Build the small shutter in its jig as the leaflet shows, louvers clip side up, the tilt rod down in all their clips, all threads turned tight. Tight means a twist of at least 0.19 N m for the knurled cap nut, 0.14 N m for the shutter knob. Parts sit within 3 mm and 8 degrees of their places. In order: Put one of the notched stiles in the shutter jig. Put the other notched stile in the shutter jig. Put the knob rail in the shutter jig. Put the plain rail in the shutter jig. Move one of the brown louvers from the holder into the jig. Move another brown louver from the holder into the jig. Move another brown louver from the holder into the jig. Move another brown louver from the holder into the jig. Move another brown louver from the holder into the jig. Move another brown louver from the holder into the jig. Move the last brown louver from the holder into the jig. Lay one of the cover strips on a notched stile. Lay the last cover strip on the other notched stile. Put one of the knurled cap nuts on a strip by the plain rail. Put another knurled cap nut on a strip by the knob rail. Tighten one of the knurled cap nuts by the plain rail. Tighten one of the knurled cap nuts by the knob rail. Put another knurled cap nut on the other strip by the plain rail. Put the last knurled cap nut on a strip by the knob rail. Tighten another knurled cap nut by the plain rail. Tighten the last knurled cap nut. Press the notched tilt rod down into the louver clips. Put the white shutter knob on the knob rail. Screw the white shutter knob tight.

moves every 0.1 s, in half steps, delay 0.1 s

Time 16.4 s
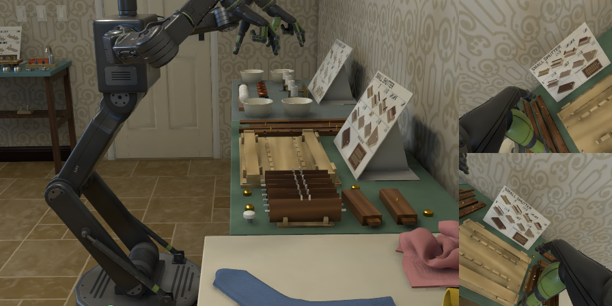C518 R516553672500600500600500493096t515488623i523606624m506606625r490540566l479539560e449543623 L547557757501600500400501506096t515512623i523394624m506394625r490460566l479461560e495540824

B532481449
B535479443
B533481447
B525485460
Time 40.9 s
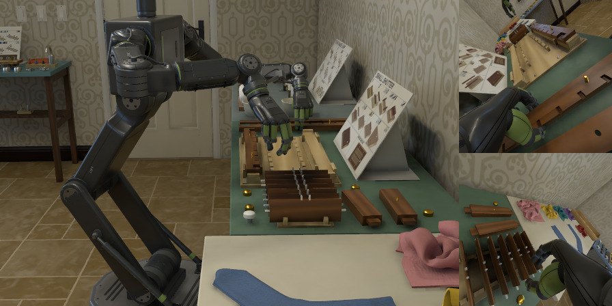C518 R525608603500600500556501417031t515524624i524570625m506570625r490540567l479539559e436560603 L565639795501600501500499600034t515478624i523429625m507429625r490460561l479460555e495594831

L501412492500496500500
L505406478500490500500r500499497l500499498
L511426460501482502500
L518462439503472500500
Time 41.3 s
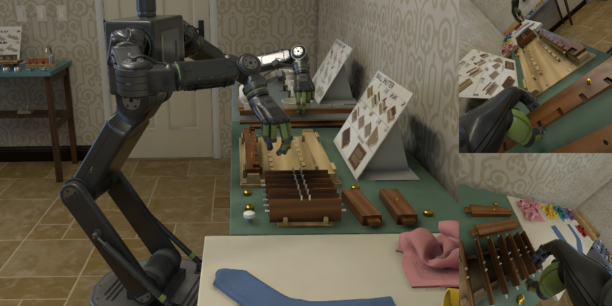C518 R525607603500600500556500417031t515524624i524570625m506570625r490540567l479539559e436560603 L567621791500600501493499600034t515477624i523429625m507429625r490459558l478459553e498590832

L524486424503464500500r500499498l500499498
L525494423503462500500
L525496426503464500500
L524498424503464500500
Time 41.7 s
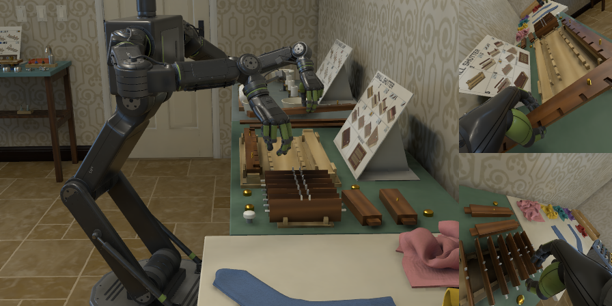C518 R525608602500600500556501417031t515524624i524570625m506570625r490540567l479539559e436560603 L573620774499600504466496594034t515477624i523429625m507429625r490458556l478458551e502592825

L524496424502464499500
L524496424502464499500
L523496423501462502500
L520496423501462502500
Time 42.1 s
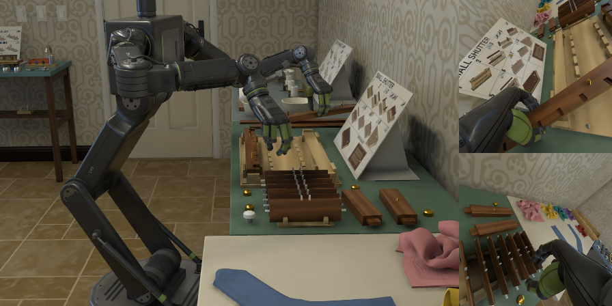C518 R525608602500600500556501417031t515524624i524570625m506570625r490540567l479539559e436560603 L579620757497600505441494580034t515477624i523429625m507429625r490458556l478458551e508594814

L510496426503464500500
L497496426503464500500
L488496425501464502500
L480496424501462502500
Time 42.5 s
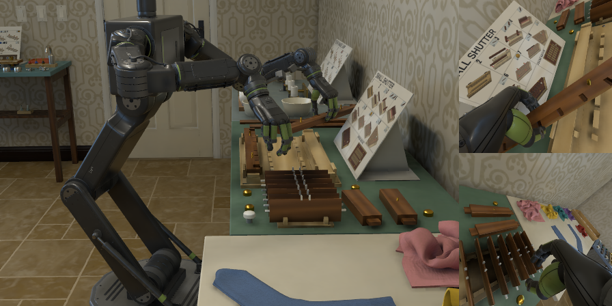C518 R525608602500600501556501417031t515524624i524570625m506570625r490540567l479539559e436560603 L579620740494600505421492561034t515477624i523429625m507429625r490458556l478458551e511596801

L476496425501462502500
L476496425501464502500
L477496426501464502500
L476498425500464503500
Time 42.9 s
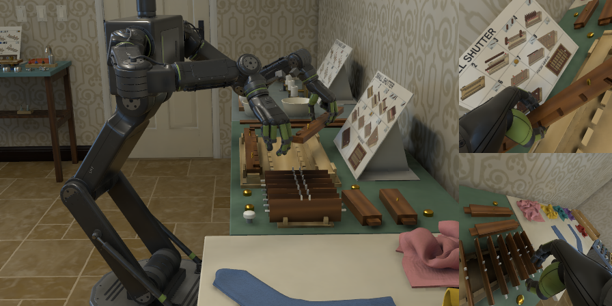C518 R525608602500600501556501417031t515524624i524570625m506570625r490540567l479539559e436560603 L575620725492600504409491540034t515477624i523429625m507429625r490458556l478458551e512598790

L476498425500464503500
L476496425501462502500
L479504432501466502500
L482522445500472503500
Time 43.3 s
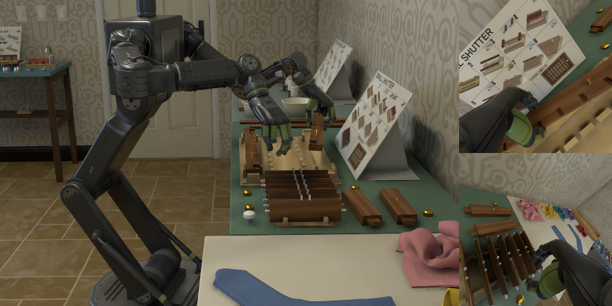C518 R525608602500600501556501417031t515524624i524570625m506570625r490540567l479539559e436560603 L570621706489599501401489510034t516477624i523429625m507429625r490458556l478458551e511596769

L488532466500482503500
L493530485500492500500
L497518500
L497506503
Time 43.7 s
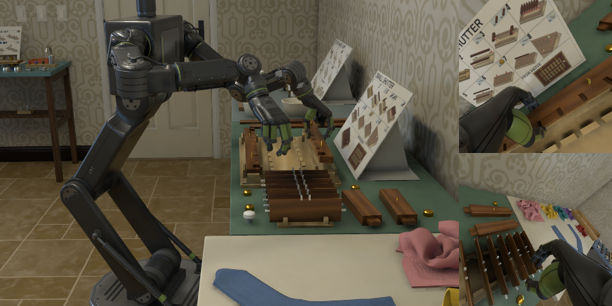C518 R525608602500600501556501417031t515524624i524570625m506570625r490540567l479539559e436560603 L568627701488599500401488501034t516477624i523429625m507429625r490458556l478458551e509597764

hold
hold
hold
Lt501470490i499515496m499515494r499499500
hold
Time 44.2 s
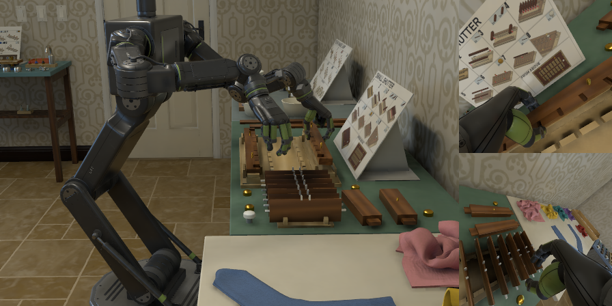C518 R525608602500600501556501417031t515524624i524570625m506570625r490540567l479539559e436560603 L568628701488599500401488501034t516477624i523429625m507429625r490458556l478458551e508598764

L499496506
hold
hold
hold
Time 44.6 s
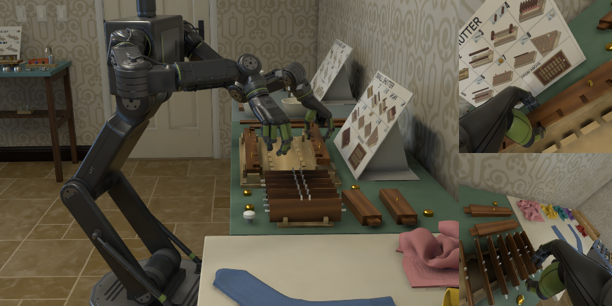C518 R525608602500600501556501417031t515524624i524570625m506570625r490540567l479539559e436560603 L568628701488599500401488501034t514477624i524429625m507429625r490457556l478458551e509598764

hold
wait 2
L500496503500500503500
L501496502501498504500
L503496500501496507500
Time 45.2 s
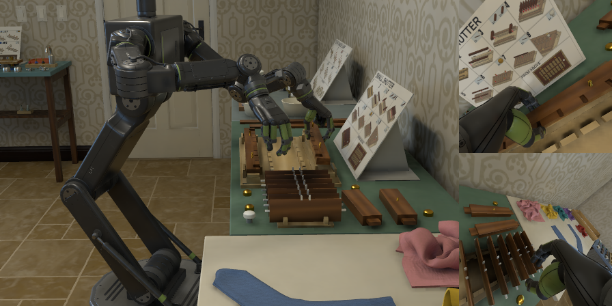C518 R525608602500600501556501417031t515524624i524570625m506570625r490540567l479539559e436560603 L568628701486599500401486501034t514477624i524429625m507429625r490457556l478458551e509597763

L501496502501494507500
L501496502501494507500t504470490m499516494e509482492
L501496502
L501496504500498503500
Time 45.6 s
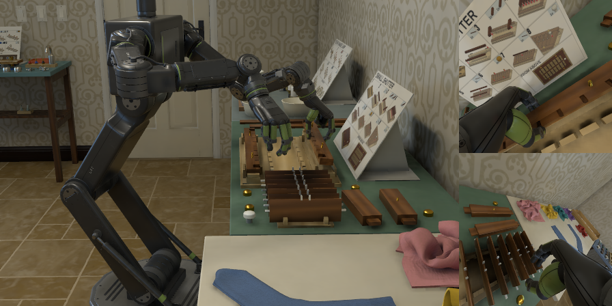C518 R525608602500600501556501417031t515524624i524570625m506570625r490540567l479539559e436560603 L569628701482598500402482498034t515477624i524429625m507429625r490457556l478458551e510595762

hold
L498496501500500500500
L498496501
hold
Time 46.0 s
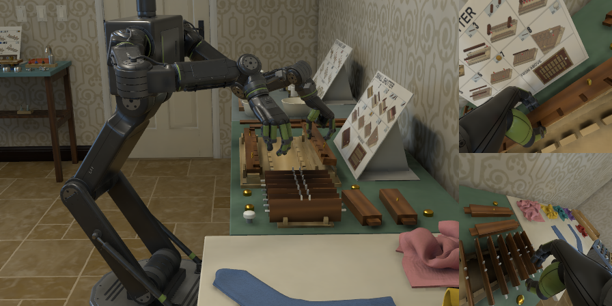C518 R525608602500600501556501417031t515524624i524570625m506570625r490540567l479539559e436560603 L569628701480598500402480497034t515477624i524429625m506429625r490457556l478458551e510594761

hold
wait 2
L498500504498504501500
L498504504
L500510503498504501500
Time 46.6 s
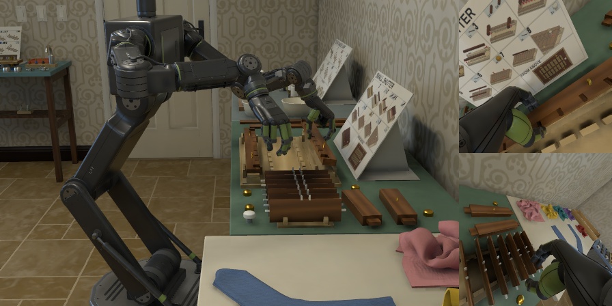C518 R525608602500600501556501417031t515524624i524570625m506570625r490540567l479539559e436560603 L569628701480598500402480498034t516477624i524429625m506429625r490457556l478458551e510594762

L498512501
L497514503500500500500
L498514504
L500510503
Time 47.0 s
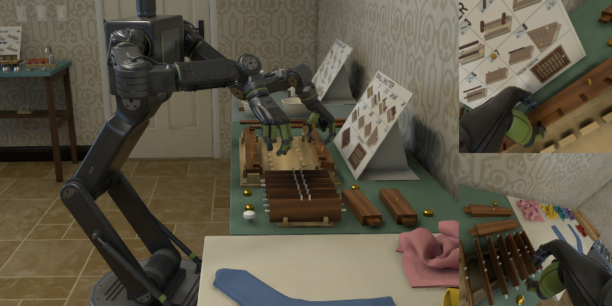C518 R525608602500600501556501417031t515524624i524570625m506570625r490540567l479539559e436560603 L569632701479598500402479500034t516477624i524429625m506429625r490457556l478458551e510595762

L500506503
L501502502500500497500
L504500502499500496500
L501500502499500493500
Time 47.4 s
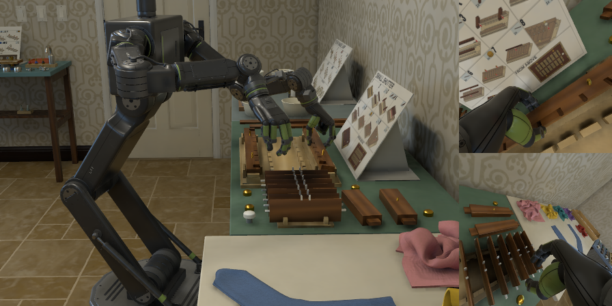C518 R525608602500600501556501417031t515524624i524570625m506570625r490540567l479539559e436560603 L570633701480598501402480499034t516477624i524429625m506429625r490457556l478458551e509596762

L497500503500500487500
L494502502499500486500
L494502502498500488500
L495500504499500493500
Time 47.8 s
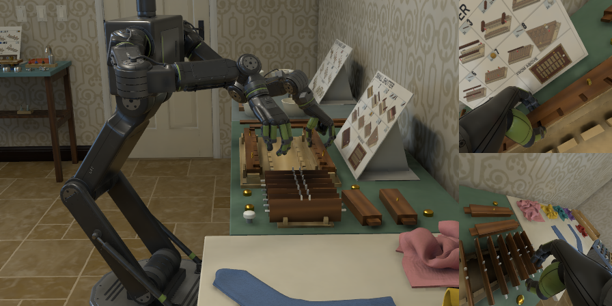C518 R525608602500600501556501417031t515524624i524570625m506570625r490540567l479539559e436560603 L570635701489599500401489500034t516477624i524429625m506429625r490457556l478458551e508599765

L497498503
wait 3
Lt501484497i499507499m500508498
Lt499500500i500501500m500501500
Lt500502500i500498500m500498500
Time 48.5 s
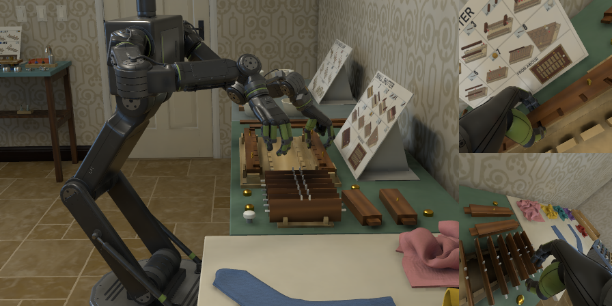C518 R525608602500600501556501417031t515524624i524570625m506570625r490540567l479539559e436560603 L569635701491600500400491500035t515479625i524429625m506429626r490457556l478458551e507600765

Lt500503500i500496500m500496500
Lt500506500i500493500m500493500r500501502l500501501
Lr501503503l501503503
Lt500503500i500498500m500498500r500502506l500501504
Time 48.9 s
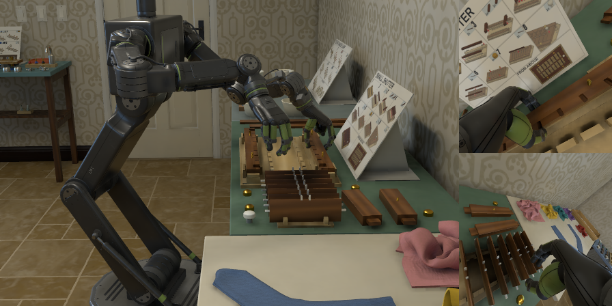C518 R525608602500600501556501417031t515524624i524570625m506570625r490540567l479539559e436560603 L569635701491600500400491500048t515485625i524422625m506422626r490459558l478460552e507600765

Lr500501504l500501503
L500494503t500499500r500500503l500499504
L500484503r500500502l501501504
L497466503r500500502l501501504e513484500
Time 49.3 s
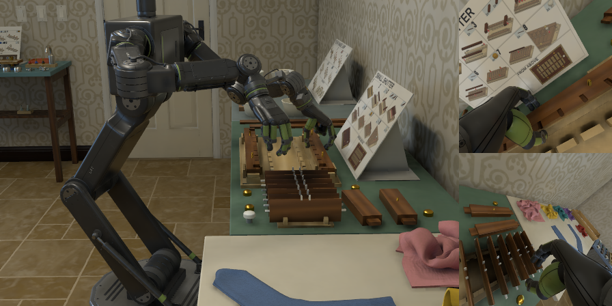C518 R525608602500600501556501417031t515524624i524570625m506570625r490540567l479539559e436560603 L569633701491600500400491500048t515485625i524422625m506422626r490460563l478460557e508599765

L497450503r500500502
L500434503r500500502
L498426504500500497500r500500502
L497424503
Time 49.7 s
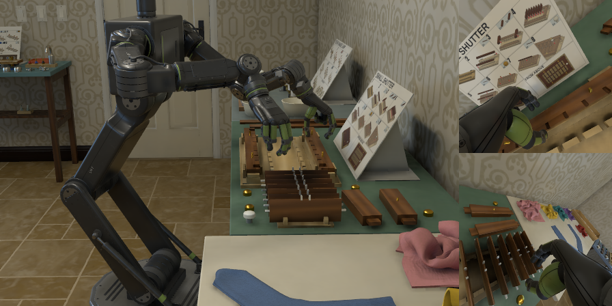C518 R525608602500600501556501417031t515524624i524570625m506570625r490540567l479539559e436560603 L569623701492600500400492499047t515484625i524422625m506422626r490460565l479461560e510596765

L497436503501500494500
L498450501500500490500
L497472503500500490500
L497488503499500493500
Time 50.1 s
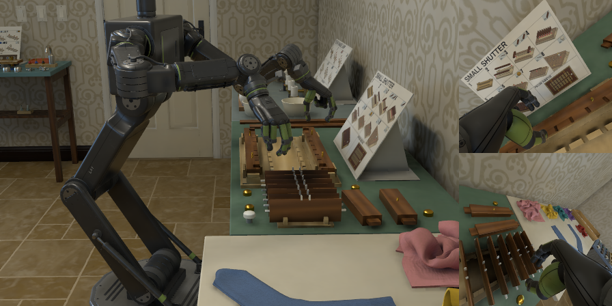C518 R525608602500600501556501417031t515524624i524570625m506570625r490540567l479539559e436560603 L569610701497600500400497499047t515484625i524422625m506422626r490460566l479461560e513592764

hold
hold
B501499500
B504495497
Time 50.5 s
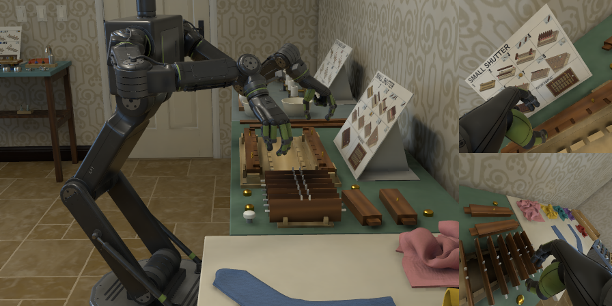C518 R525608602500600501556501417031t515524624i524570625m506570625r490540567l479539559e436560603 L569610701500600500400500499047t515484625i524422625m506422626r490460566l479461560e513592765

B509488493
B515479488
B522470484
B527463479
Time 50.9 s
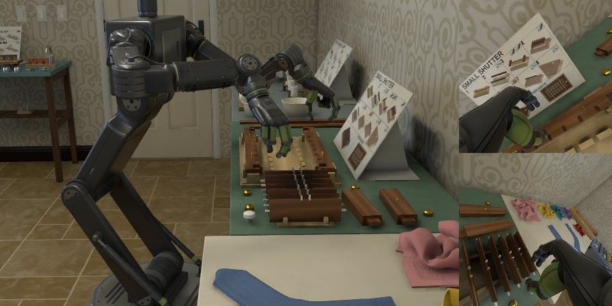C518 R524607593500600500554500416031t515524624i524570625m506570625r490540567l479539559e435560596 L571610691500600499400500502047t515484625i524422625m506422626r490460566l479461560e515592757

L499500496502500499500 B531457476
B535451473
B537448472
B538447471
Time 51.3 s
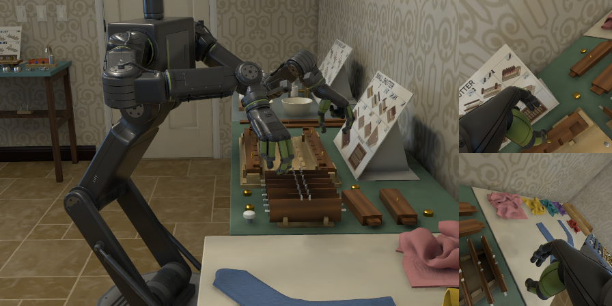C518 R520608557500600501546501411031t515524624i524570625m506570625r490540567l479539559e432560567 L576610650500600500401500511047t515484625i524422625m506422626r490460566l479461560e526592719

B538447471
B537449471
B535451473
B531456476
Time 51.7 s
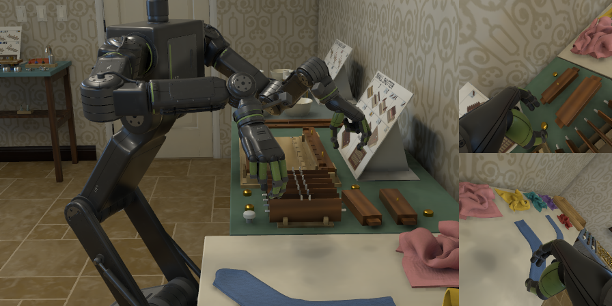C518 R514608526500600501539501408031t515524624i524570625m506570625r490540567l479539559e427560547 L577610615500600500402500519047t515484625i524422625m506422626r490460566l479461560e532592692

B528461478
B523468482
B518476487
B511485492
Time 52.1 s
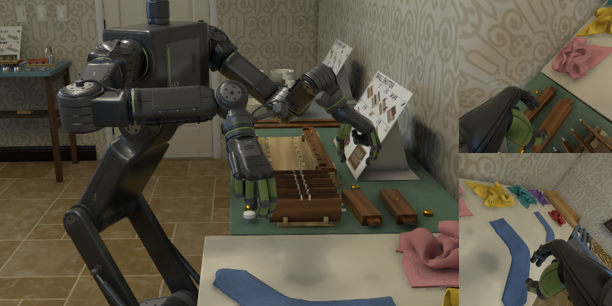C518 R507608500500600501533501406031t515524624i524570625m506570625r490540567l479539559e421559524 L575610585500600500403500525047t515484625i524422625m506422626r490460566l479461560e537593662

B505493496
hold
hold
hold
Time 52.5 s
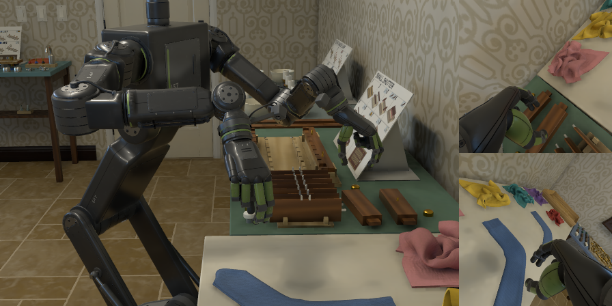C518 R506607499500600500533500405031t515524624i524570625m506570625r490540567l479539559e420559522 L575610583500600500403500525047t515484625i524422625m506422626r490460566l479461560e537593659

hold
hold
hold
hold
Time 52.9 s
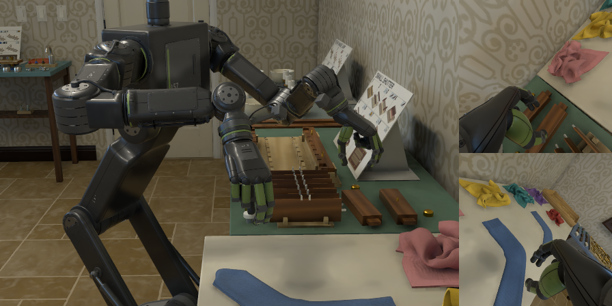C518 R506608498500600501533501405031t515524624i524570625m506570625r490540567l479539559e420560522 L575610582500600500403500526047t515484625i524422625m506422626r490460566l479461560e537592658

hold
hold
L511498507500498500500t500504500i500495500m500496500
L524498511500494500500t500505500m500495500
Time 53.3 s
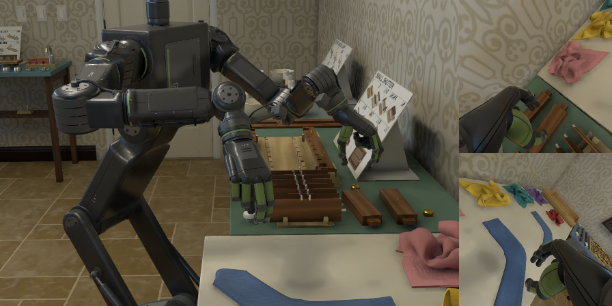C518 R506608498500600501533501405031t515524624i524570625m506570625r490540567l479539559e420560522 L576610583500600500403500525049t515485625i524421625m506421626r490460566l479461560e537592659

L542498517500490500500
L557498523500486500500
L569500529500482500500
L579504531499480498500
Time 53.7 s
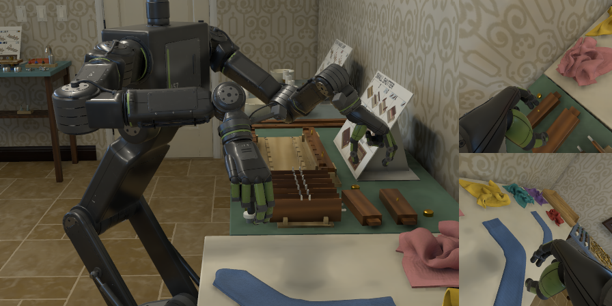C518 R506608498500600501533501405031t515524624i524570625m506570625r490540567l479539559e420560522 L588610587500600500401499515057t515489625i524418625m506417626r490460566l479461560e540589659

L576518531499482498500
L568536527499484498500
L550556521499488498500
L533572515500492500500
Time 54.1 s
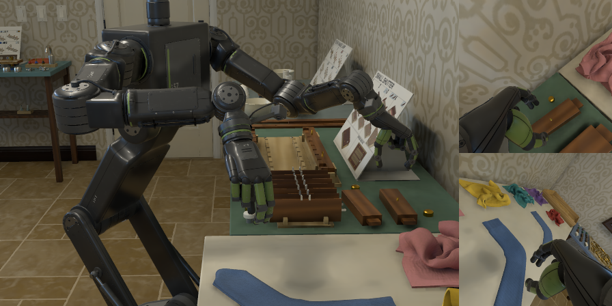C518 R506608498500600501533501405031t515524624i524570625m506570625r490540567l479539559e420560522 L603618593500600500400500503057t515489625i524418625m506417626r490460566l479461560e541587660

L513572507500496500500
L503562503499498498500
L498544504
L498528504
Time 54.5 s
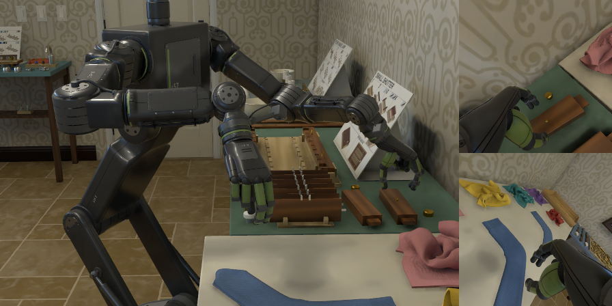C518 R506608498500600501533501405031t515524624i524570625m506570625r490540567l479539559e420560522 L605631593499600500400499501057t515489625i524418625m506417626r490460566l479461560e539590659

L500512503
hold
hold
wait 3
L497502503
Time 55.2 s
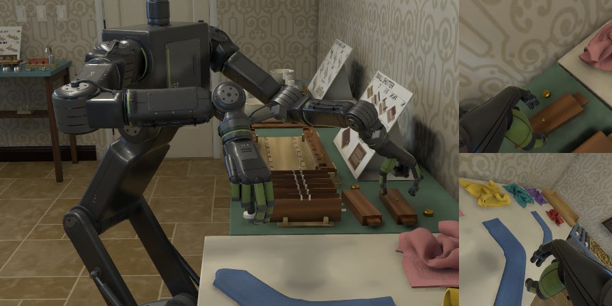C518 R506608498500600501533501405031t515524624i524570625m506570625r490540567l479539559e420560522 L605634593500600500400500501057t515489625i524418625m506417626r490460566l479461560e538591659

L496506501
L498516501
L498526501
L497530503
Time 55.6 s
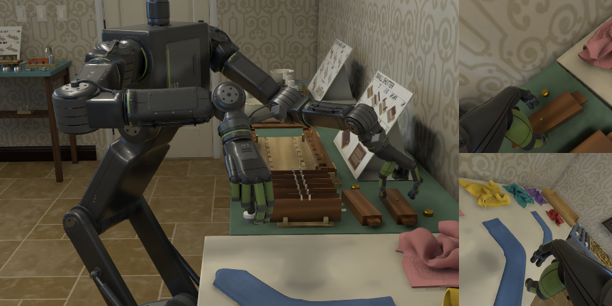C518 R506608498500600501533501405031t515524624i524570625m506570625r490540567l479539559e420560522 L605638593500600500400500501057t515489625i524418625m506417626r490460566l479461560e537592659

L498528504
L501518504
L500508503
L500502503
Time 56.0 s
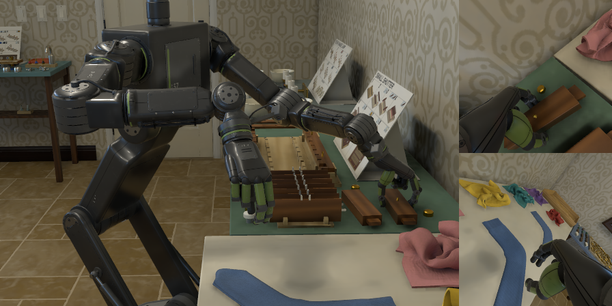C518 R506608498500600501533501405031t515524624i524570625m506570625r490540567l479539559e420560522 L605642593500600500400500501057t515489625i524418625m506417626r490460566l479461560e537593658

hold
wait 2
Lt500494500i500505500m500505500
hold
Lt500494500i500505500m500505500
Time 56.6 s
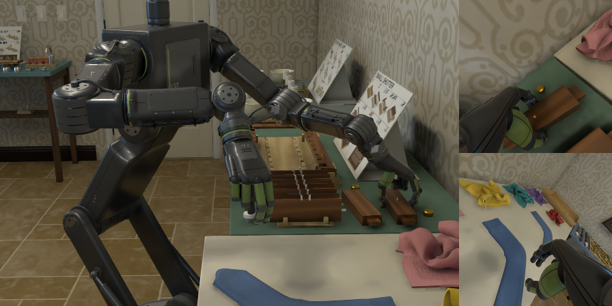C518 R506608498500600501533501405031t515524624i524570625m506570625r490540567l479539559e420560522 L605643593500600500400500501052t515486625i524420625m506420626r490460566l479461560e536593658

Lt500496500i500502500m500506500
Lt500494499i499503500m500503499
Lt501482497i499509499m500508498r500499498l500500498
Lt502471492i498514497m499513495r500500497l501500497
Lt502469492i499515497m499515495r500500497
L500490503t503468491i499517497m499517495r500500497l501499497
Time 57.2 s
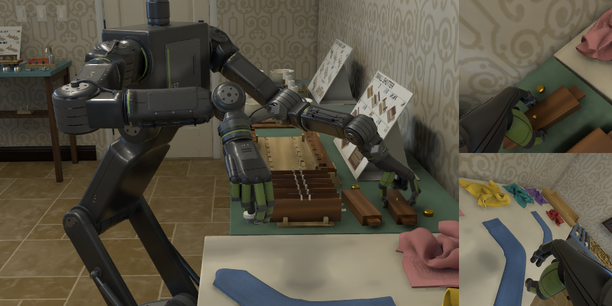C518 R506608498500600501533501405031t515524624i524570625m506570625r490540567l479539559e420560522 L605643593500600500400500501045t515483624i524423625m506423625r490459564l479461558e536593658

L498476504r500500497
L497454503r500500497l500500498
L497432503t502468491r500500497l500500498e518480506
L490414510500506500500
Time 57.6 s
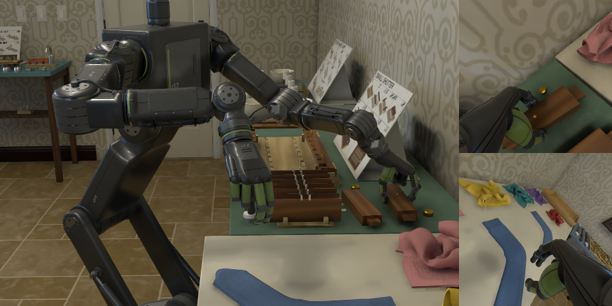C518 R506608498500600501533501405031t515524624i524570625m506570625r490540567l479539559e420560522 L605636593500600500400500501044t515482624i524423625m506423625r490460560l479460555e539591660

L479408522500516500500r500499497l500499498
L465424533498524501500
L455452543498532501500
L449480549500536503500r499499499l500499499
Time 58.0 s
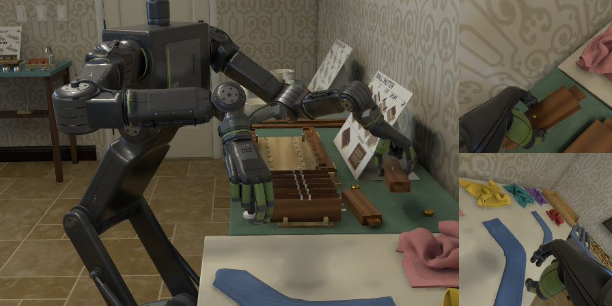C518 R506608498500600501533501405031t515524624i524570625m506570625r490540567l479539559e420560522 L600620597501600499401501511044t515482624i524423625m506423625r490459557l479460552e542592667

L448492550500536503500
L448498550498536501500
L448500550498538501500r500498499
L448500550500538503500
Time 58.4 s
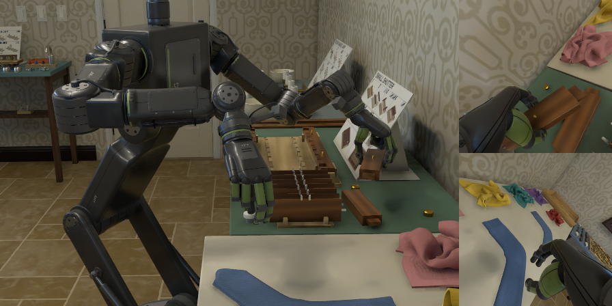C518 R506608498500600501533501405031t515524624i524570625m506570625r490540567l479539559e420560522 L589618607500600499407501537044t515482624i524423625m506423625r490458556l478459551e541600683

L449498549500536503500e495508571
L448500547498536501500e495504571
R500498503 L449500549498538501500
L449498549500538503500
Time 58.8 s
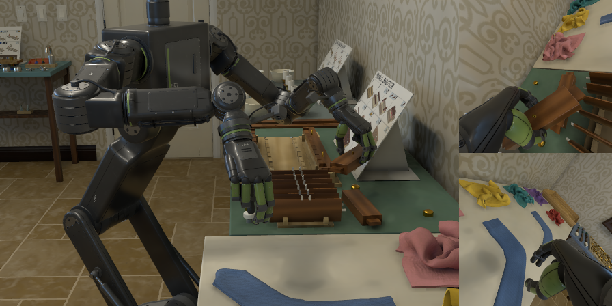C518 R506608498500600501533501405031t515524624i524570625m506570625r490540567l479539559e420560522 L576618618499600498423501564044t515482624i524423625m506423625r490457556l478459551e539603704

L449498549500538503500
L448498547498536501500
L448498547500536503500
L449498549500536503500
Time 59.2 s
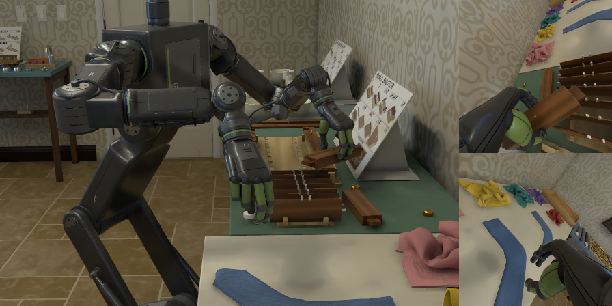C518 R506608499500600501533501405031t515524624i524570625m506570625r490540567l479539559e420560522 L565618628499600499444500583044t515482624i524424625m506423625r490457556l478459551e536601718

L449498549500536503500
L451498547500536503500
L449498549500536503500
L448500547500536503500
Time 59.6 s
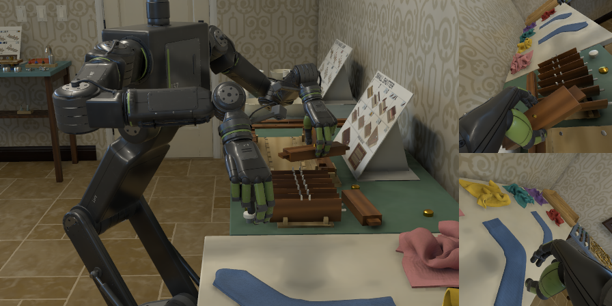C518 R506608499500600501533501405031t515524624i524570625m506570625r490540567l479539559e420560522 L554618638497600500469499595044t515482624i524424625m506423625r490457556l478459551e532597732

L449502546498536501500
L453510543498534501500
L459522538500530503500
L471530528500520503500
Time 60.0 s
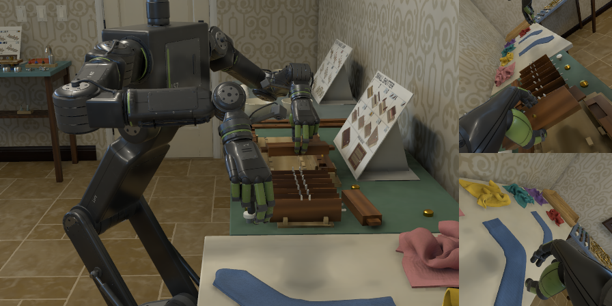C518 R506608499500600501533501405031t515524624i524570625m506570625r490540567l479539559e420560522 L544619647497600500492500600044t515482624i524424625m506423625r490457556l478459551e529592741

L487530513501510502500
L495520504
L498506501500500500500
hold
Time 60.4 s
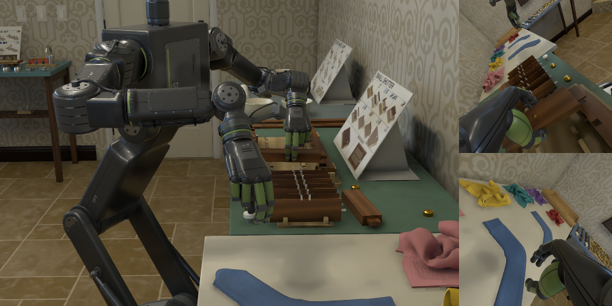C518 R506608499500600501533501405031t515524624i524570625m506570625r490540567l479539559e421560522 L540626650495600501502499600044t515482624i524424625m506423625r490457556l478459551e526591745

hold
L498498501
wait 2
L499498498
hold
